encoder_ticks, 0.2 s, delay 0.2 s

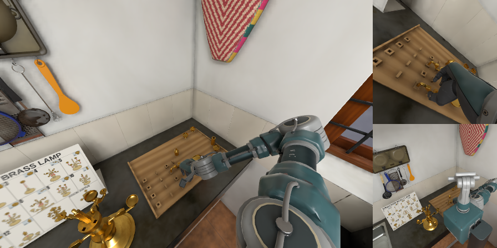R joints 74 85 -117 130 15 -46 83, 383 -281 83, 0 1 -100, 100 -2 0, 17, tips 15 25 124, 15 69 125, 6 44 74, -10 40 66, -21 39 59. Torso joints 864. Base. Head -40 38. Camera 118 -61 703, 60 -50 -62, -64 -77 0
2893,3013,722,3530,2219,1525,2990,17,15,25,124,15,69,125,6,44,74,-10,40,66,-21,39,59,864,0,0,2048,1593,2479

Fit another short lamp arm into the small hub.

2862,2985,716,3502,2169,1534,3038,10,15,29,124,15,65,125,6,44,74,-10,40,66,-21,39,59,864,0,0,2048,1593,2479
